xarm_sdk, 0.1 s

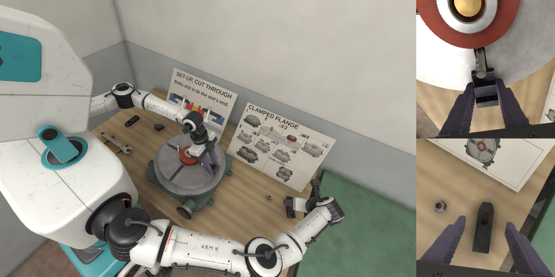R 567 -578 55, 36 20 -91, 48 -88 0, 68. L 442 -213 129, 4 -41 -91, 100 9 0, 36. Base. Camera 59 -430 862, 53 36 -77, 61 -79 6
right.set_servo_cartesian([566.6, -577.8, 54.6, -180.0, -24.4, 28.7])
right.set_gripper_position(454)
left.set_servo_cartesian([442.0, -212.6, 128.7, 179.9, 24.5, 95.0])
left.set_gripper_position(238)
base.move(0.0, 0.0, 0.0)

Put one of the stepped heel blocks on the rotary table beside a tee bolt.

right.set_servo_cartesian([566.4, -577.7, 54.8, -180.0, -24.4, 28.7])
left.set_servo_cartesian([441.8, -212.4, 129.6, 179.8, 24.7, 95.0])
left.set_gripper_position(384)
base.move(-0.2, 0.0, 0.0)
